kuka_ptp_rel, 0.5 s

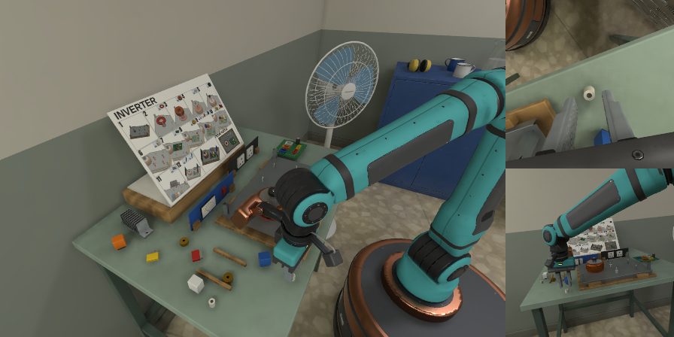R joints -68 -1 111 0 69 56, 274 530 859, 0 0 -100, -21 98 0, 30. Base. Camera 77 818 1385, 62 -53 -58, -66 -75 -1

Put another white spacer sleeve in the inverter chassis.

PTP_REL {A1 0.01, A2 0.52, A3 1.13, A4 0.00, A5 -1.65, A6 -0.01}
